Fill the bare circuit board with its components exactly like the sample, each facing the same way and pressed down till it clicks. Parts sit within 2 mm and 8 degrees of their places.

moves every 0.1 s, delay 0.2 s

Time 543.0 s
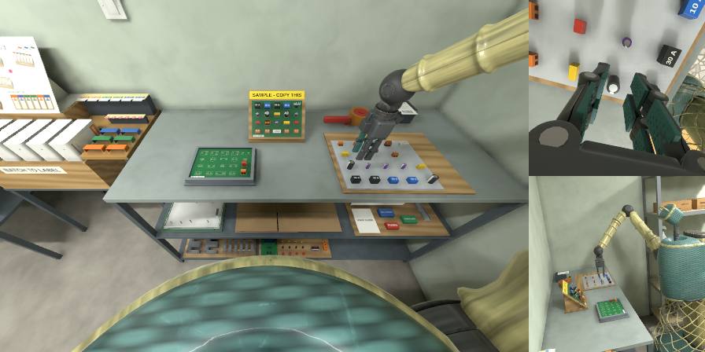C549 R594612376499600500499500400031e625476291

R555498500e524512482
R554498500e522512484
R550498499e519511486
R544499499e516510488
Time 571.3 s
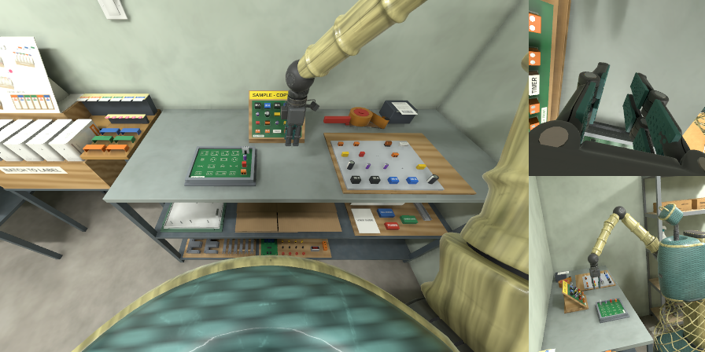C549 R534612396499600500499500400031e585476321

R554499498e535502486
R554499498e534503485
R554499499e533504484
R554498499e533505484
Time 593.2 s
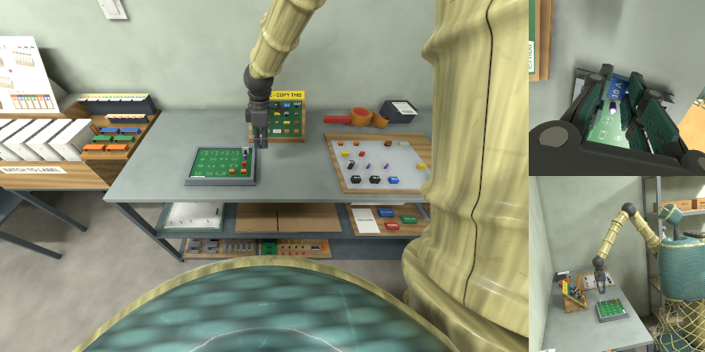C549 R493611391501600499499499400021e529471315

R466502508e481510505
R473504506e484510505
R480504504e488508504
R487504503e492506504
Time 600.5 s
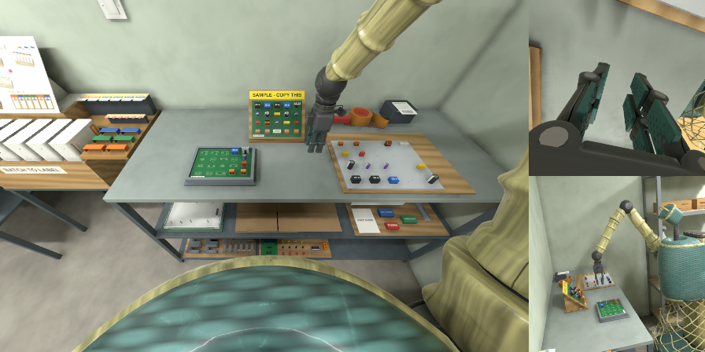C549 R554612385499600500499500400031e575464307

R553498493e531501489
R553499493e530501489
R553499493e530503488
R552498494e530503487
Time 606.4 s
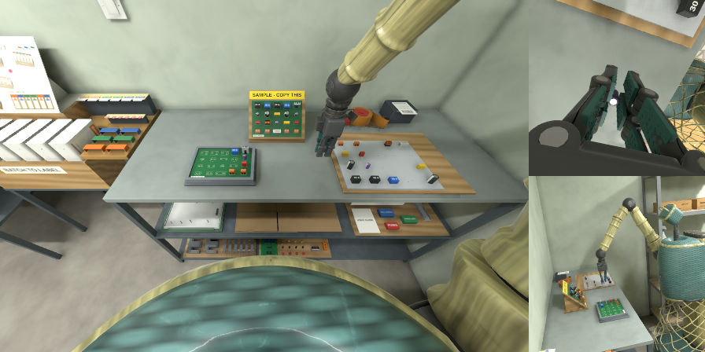C549 R549610376501600500500500400012e567460303

R446500501e468502505
R446500501e468503505
R445500501e469504504
R445499500e469504504
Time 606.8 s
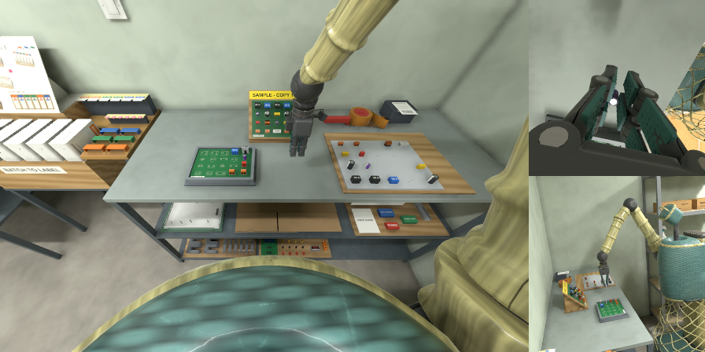C549 R525610376501600500500500400012e551461305

R446499500e468505503
R446500501e468506503
R446500501e468508502
R447500501e469508501
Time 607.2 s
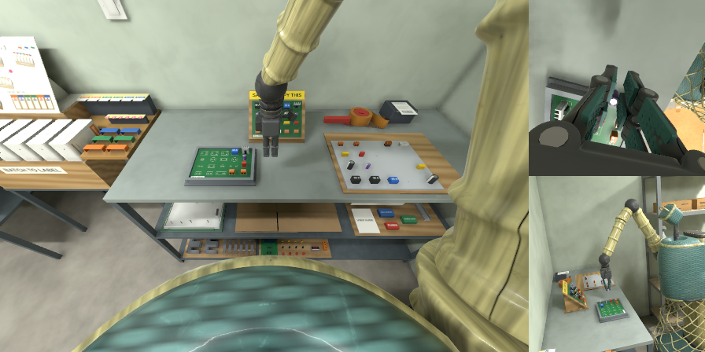C549 R501610377501600500500500400012e536463306

R449499501e470508501
R452500501e473508501
R457501500e477509502
R465502500e486509506
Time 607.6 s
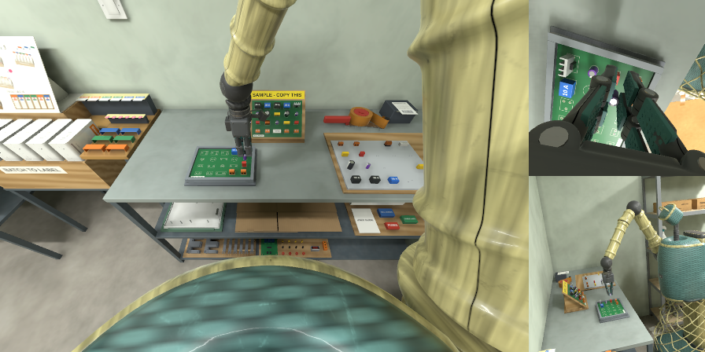C549 R481610377501600500500500400012e525466306

R472503500e495508510
R480504501e497507509
R486505500e495506506
R492504500e499504506
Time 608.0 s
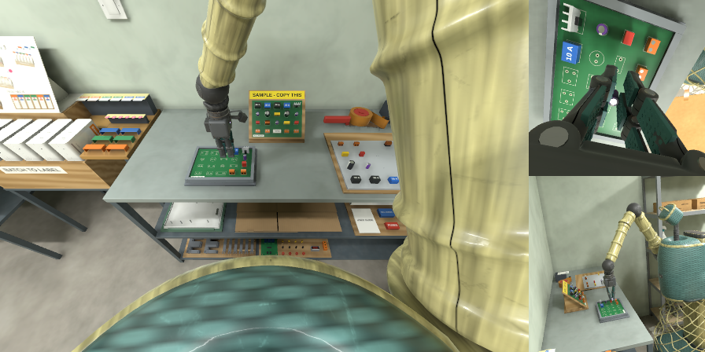C549 R466612377501600500500500400012e517471309

R497504500e503503507
R500504500e506503507
R500503500e507502507
Re505501504
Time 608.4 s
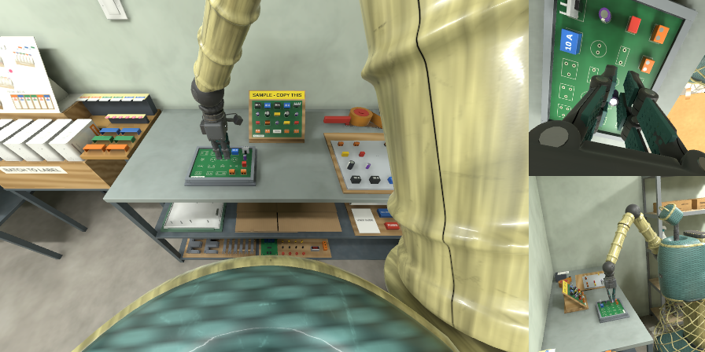C549 R463614377500600500500500400012e517472312

hold
hold
hold
hold
hold
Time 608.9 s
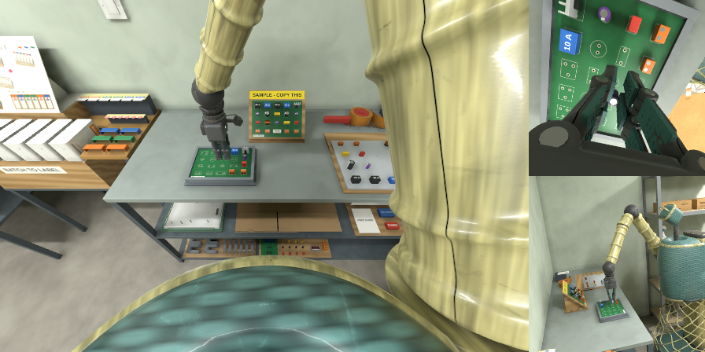C549 R463614377500600500500500400012e519473313

hold
R500505499
R500511499
R500514500
R500514500
R500511500
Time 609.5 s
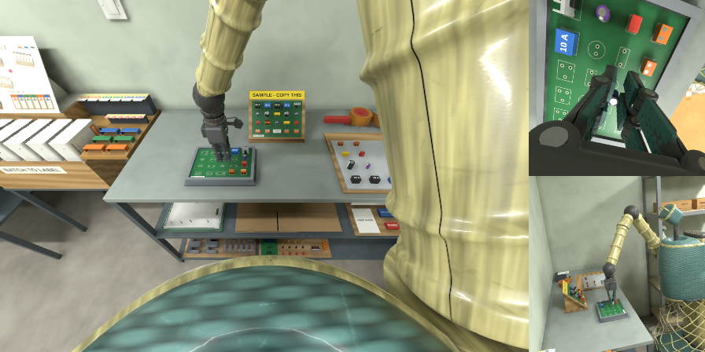C549 R464618377500600500500500400012e517474314

R500508500
R499506499
R499505499
hold
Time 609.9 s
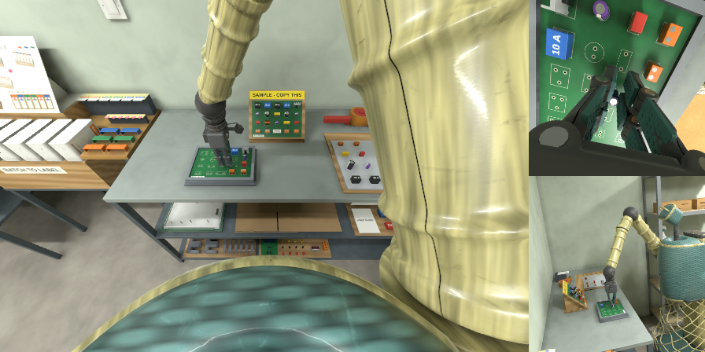C549 R463623377500600500500500400012e515477316

hold
R500500500
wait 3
R500504500
R500507500
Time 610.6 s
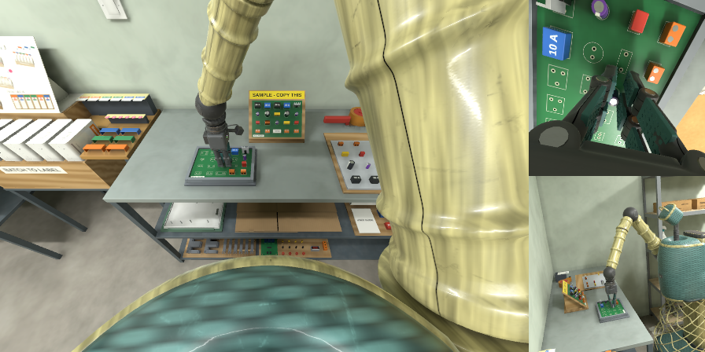C549 R463623377500600500500500400012e515477316

R500511500
R500513500
hold
R500510499
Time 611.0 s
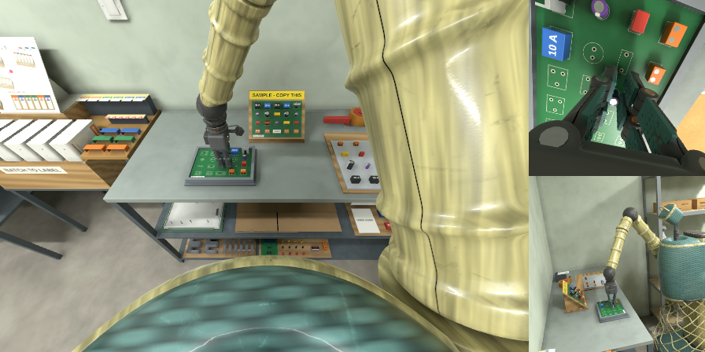C549 R463624378499600500500500400013e515477318

R500506499
R500501499e499501501
R500498499
R500496499
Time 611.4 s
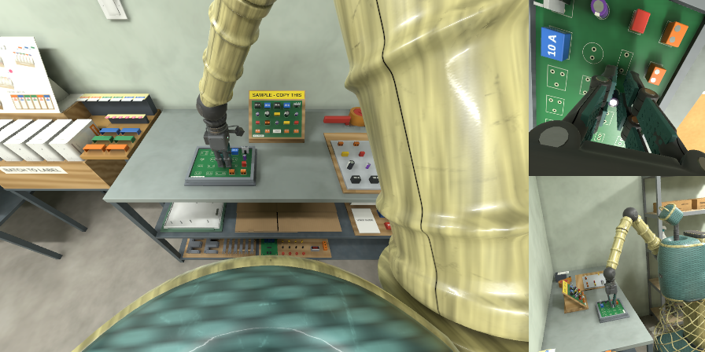C549 R463624377500600500499500400012e515477317

R500495500
hold
hold
hold
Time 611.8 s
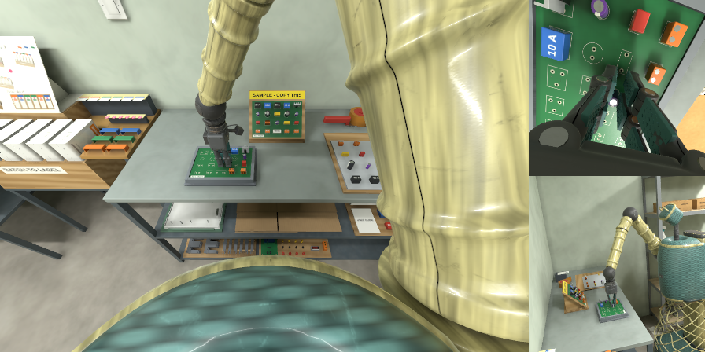C549 R463623377500600500500500400012e515477317

R500501499
R500502499500500500510
R500502500500500500507
hold
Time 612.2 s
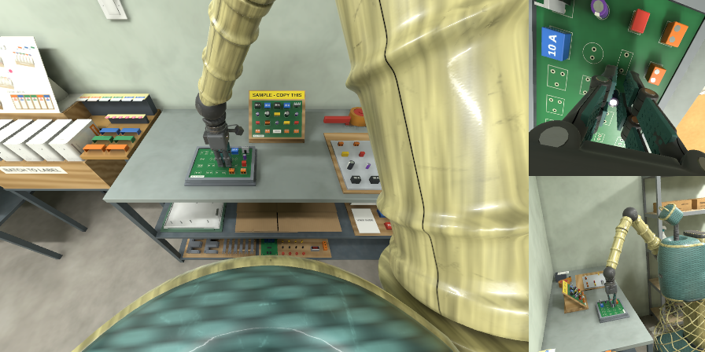C549 R463624377500600500499500400017e515477317

hold
R500499499
R500496499
R500493500
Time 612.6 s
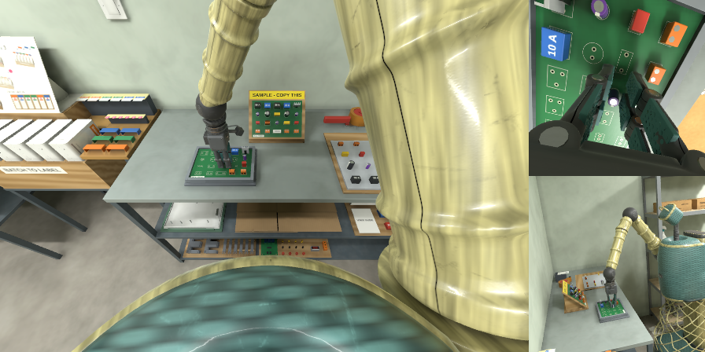C549 R463624377500600500499500400019e515477317

R500489500
R500485500
R503482500
R509482500500500500509
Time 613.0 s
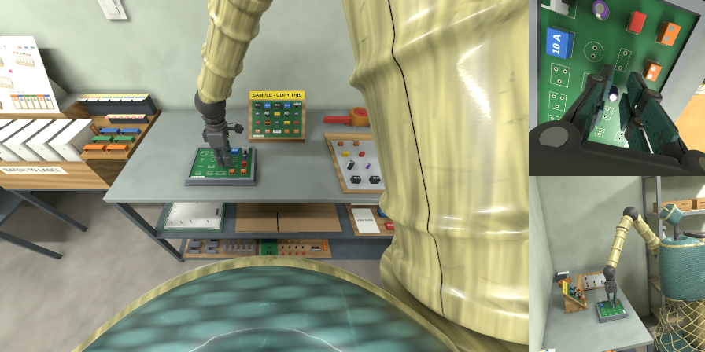C549 R463621377500600500499500400019e516476316

R517484500
R525487500e523490495
R535491500e528490498
R543496500e529490498
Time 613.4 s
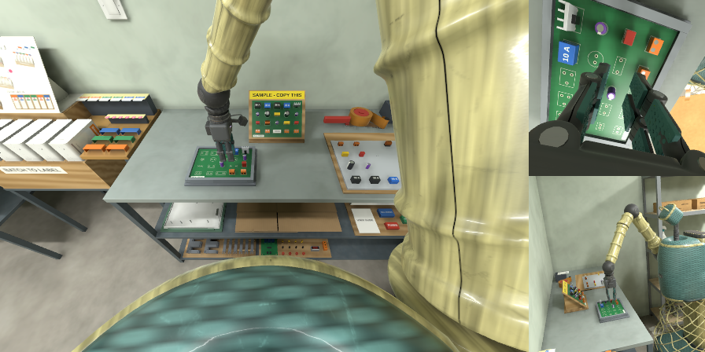C549 R471613377500600500500500400029e524470312

R549498500e531491498
R552499499e534492497
R554499499e535492497
R554499500e535493496
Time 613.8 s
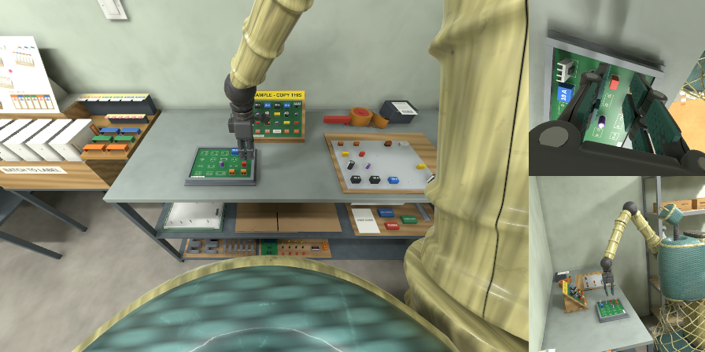C549 R491612377499600500500500400029e538466311

R554498500e535494495
R555499499e534495494
R555499499e534496494
R554499500e534497494
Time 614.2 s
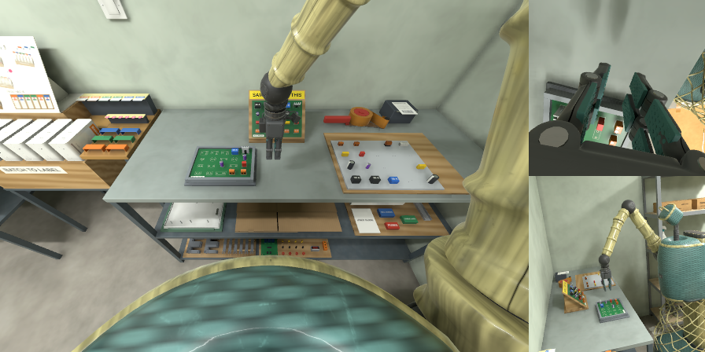C549 R516612376499600500500500400029e555463309

R554498500500501499500e534498493
R554498500e533499492
R554499500e533500492
R554499500e533501491
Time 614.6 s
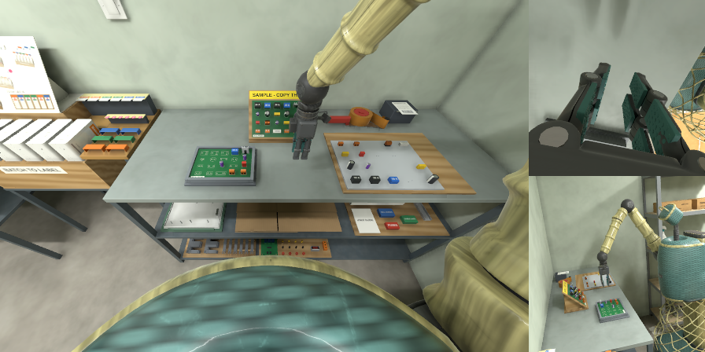C549 R540612376499600500499500400029e571462306

R554499500e533501490
R554499500e532502490
R554498500e532503490
R554498500e531504489
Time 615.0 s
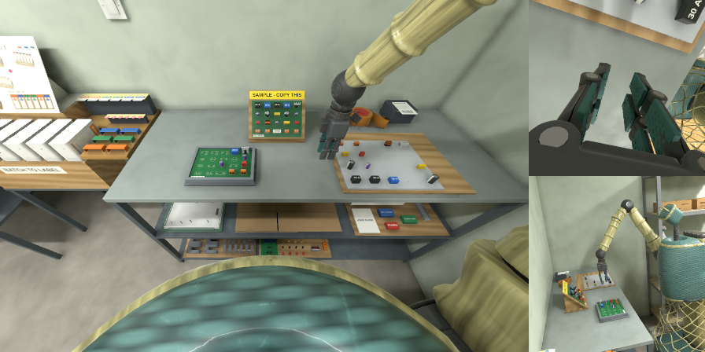C549 R563612376499600500499500400029e588463301

R555498500e531505488
R555498500e530506488
R554498500e530507488
R554498500e529508488
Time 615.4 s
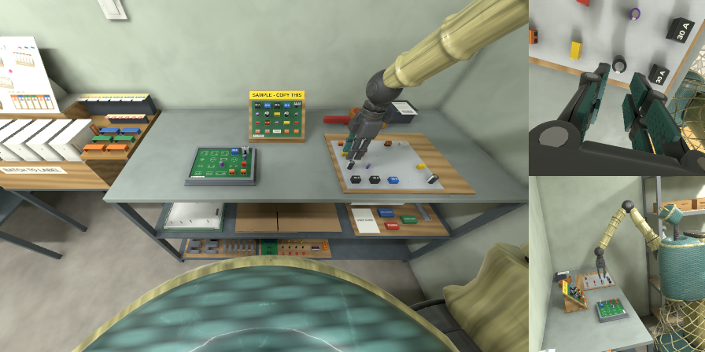C549 R587612375499600500499500400029e603466295

R555499501e528509488
R555498501e527510488
R554498500e527510488
R554498500e526510489
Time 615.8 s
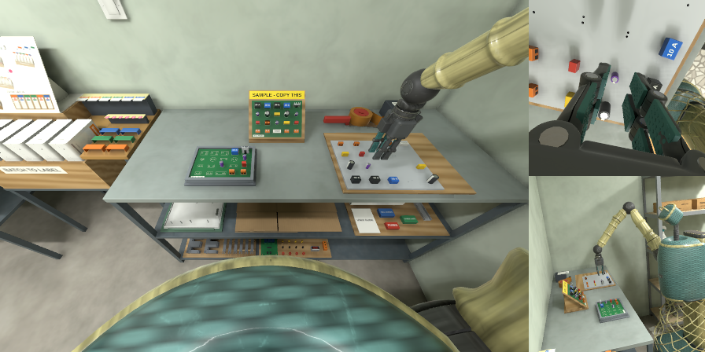C549 R611612375499600500499500400029e617470289

R554498500e524511489
R552498500e523512490
R548498500e521512491
R543499500e518511493
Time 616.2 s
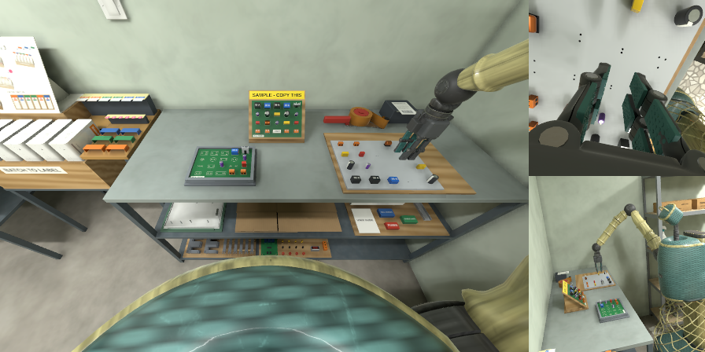C549 R635612375499600500499500400029e630476284

R536502500e514511497
R529505500e512510500
R520508500e509509503
R513510500e506507504
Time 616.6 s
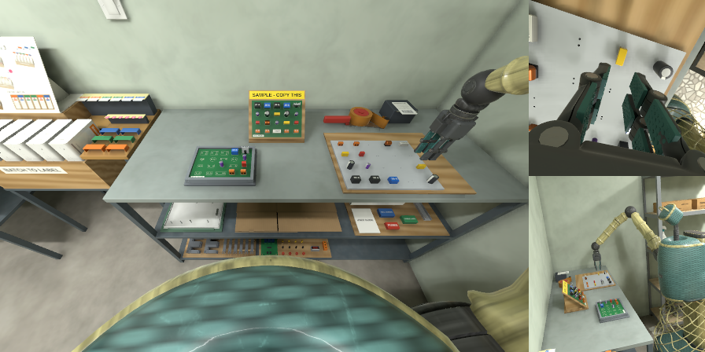C549 R651613375499600500499500400029e637481281

R507510500500500499500e503506505
R503508500e502504505
R500506500e501503504
R499504500
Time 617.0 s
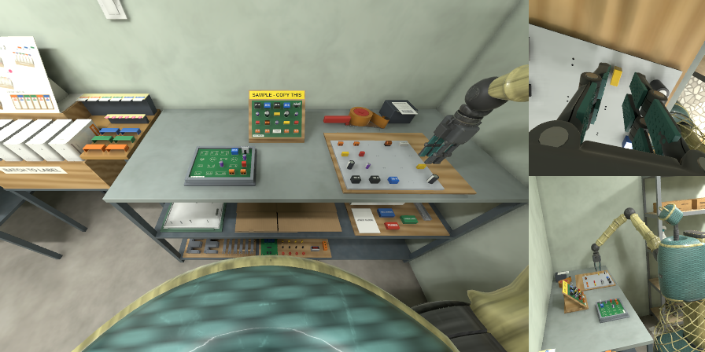C549 R656618375500600500499500400029e639484283

hold
hold
R499499500
hold
R499500500500500500494
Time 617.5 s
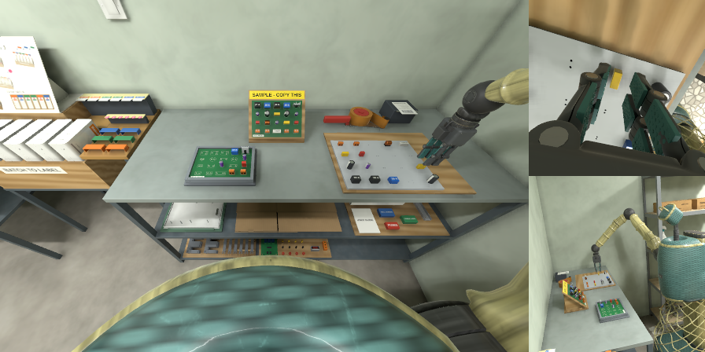C549 R655620375500600500499500400029e640484284

R499505500
R499511500
R499514500
R500514500
R500510499
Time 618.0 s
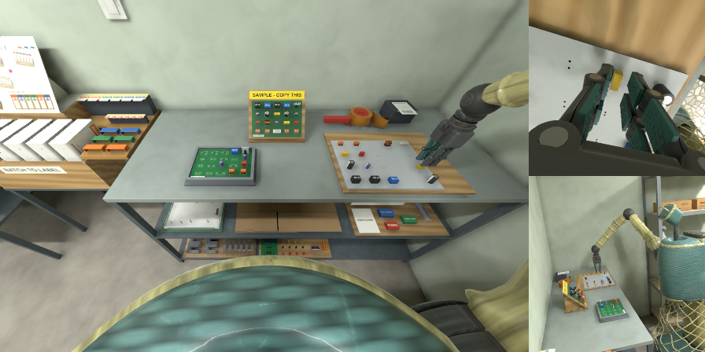C549 R655623375500600500499500400023e640486287

R500505499e504504501
hold
R499499501
R498499501
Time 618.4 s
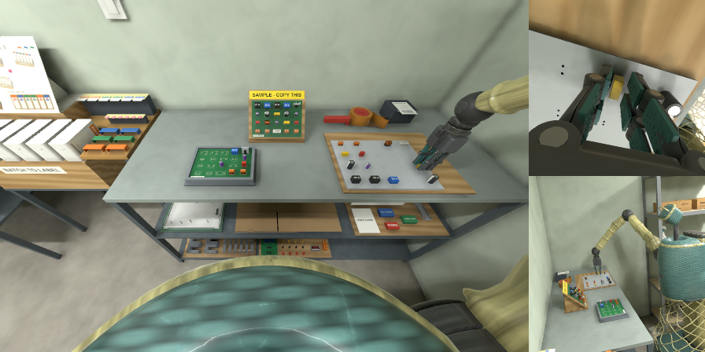C549 R655627375500600500499500400023e641488288

R499499500500500500478
hold
hold
R500499499
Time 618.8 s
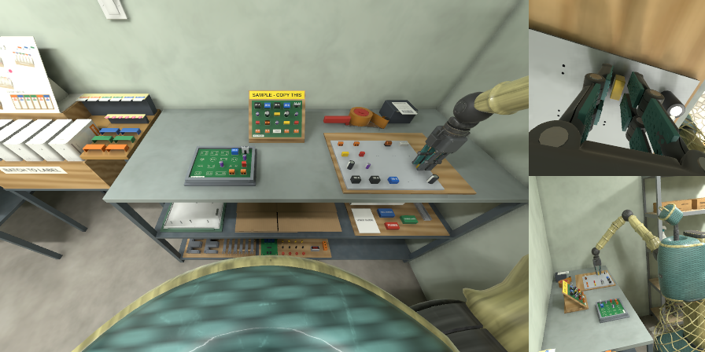C549 R655627375500600500499500400016e641488288

hold
R499499500
R499499500
hold
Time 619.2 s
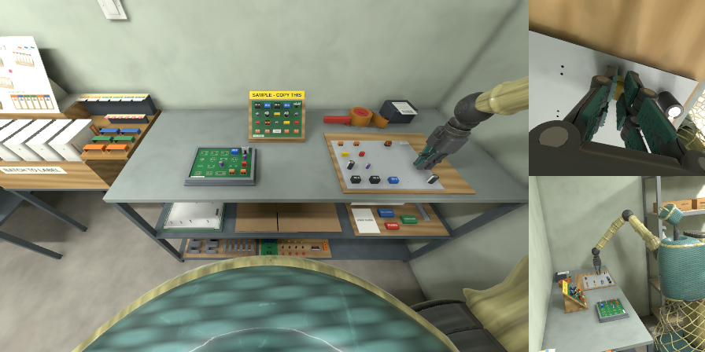C549 R655627375500600500499500400011e641488288

hold
R499495500
R499490500
R498483500
R496478500
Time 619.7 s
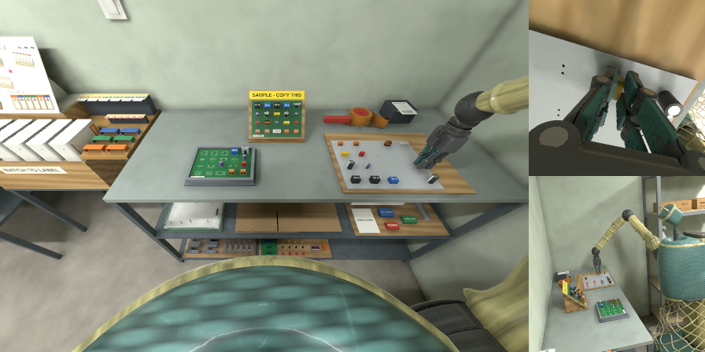C549 R655626375500600500499500400011e640487287

R490476500e493489491
R483476500e491487491
R474478500e486485494
R466482500e482484498
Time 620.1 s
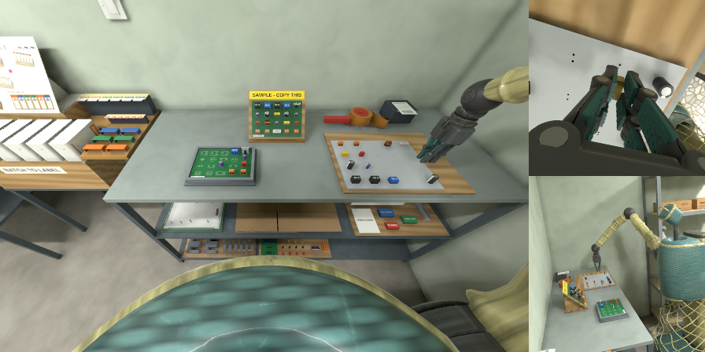C549 R651616375500600500499500400011e637482283

R457488500e479484503
R451494501e477486507
R448499500e475487510
R446500500e475488511
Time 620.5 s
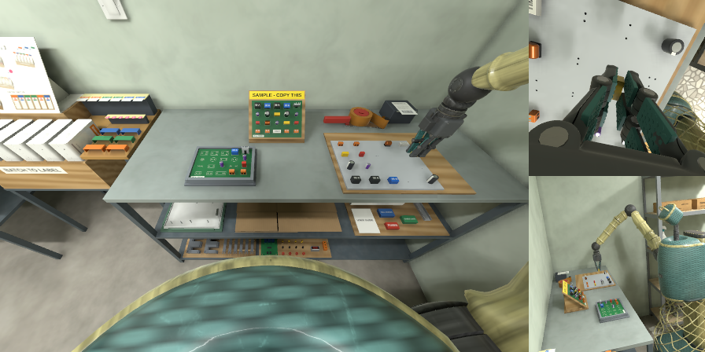C549 R634611375500600500499500400011e627475284

R445499501e474489511
R445499500e473490512
R445500501e473490512
R446500501e472491513
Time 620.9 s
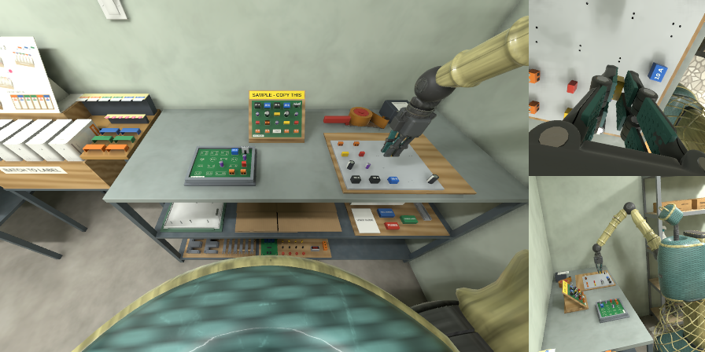C549 R610610376501600500499500400011e614469290

R446500501e471492512
R446499501e471493512
R445499500e470494512
R445500500e469495512
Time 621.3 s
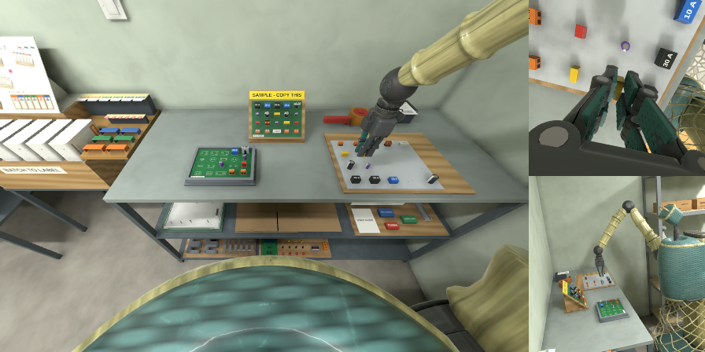C549 R586611376501600500499500400011e600465296

R446500501e469496511
R446500501e469497511
R446500501e469498510
R446499501e468498510
